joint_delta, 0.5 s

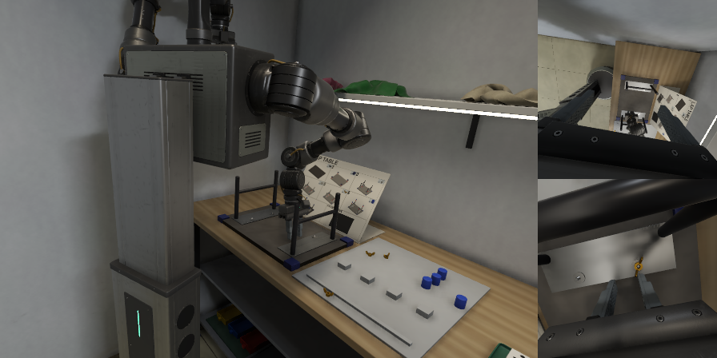R joints 74 12 -122 100 -68 -18 110, 384 -162 44, -6 -17 -98, -94 34 0, 37. L joints 159 21 -135 97 -76 60 31, 450 262 643, 0 0 -100, 90 -44 0, 110. Torso joints 877. Base. Camera -601 -594 573, 83 47 -29, 51 -86 6

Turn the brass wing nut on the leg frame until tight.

R508559477557519468491499 L501501499500500500499500 B500500500
